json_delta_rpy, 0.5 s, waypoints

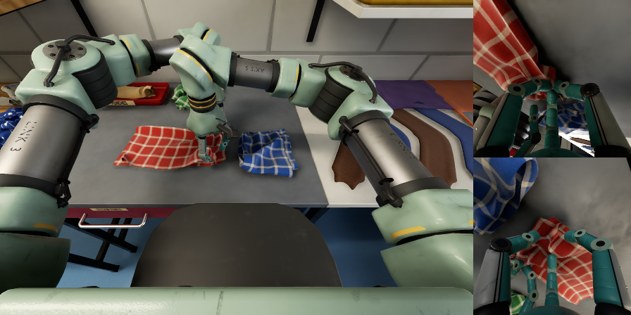R 439 74 820, 0 0 -100, -31 95 0, 46, tips 0 -31 147, 27 16 147, -27 15 147. L 529 74 808, -33 -4 -94, 94 -14 -32, 2, tips 0 9 143, 8 -4 142, -7 -4 141. Base. Head 0 52. Camera 102 1 1207, 62 0 -79, 0 -100 0

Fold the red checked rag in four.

{"right": {"position": {"x": 0.3, "y": 0.0, "z": -4.7}, "rotation": {"roll": -0.1, "pitch": 0.0, "yaw": -5.2}, "thumb": {"thumb_x": 0.0, "thumb_y": -0.1, "thumb_z": 0.0}, "index": {"index_x": 0.1, "index_y": 0.2, "index_z": -0.1}, "middle": {"middle_x": 0.1, "middle_y": 0.5, "middle_z": -0.2}}, "left": {"position": {"x": 0.1, "y": -0.1, "z": -0.1}, "grip": 0.11, "thumb": {"thumb_x": 0.0, "thumb_y": -18.1, "thumb_z": -12.1}, "index": {"index_x": -25.0, "index_y": 13.9, "index_z": -20.1}, "middle": {"middle_x": 22.7, "middle_y": 13.4, "middle_z": -18.9}}}
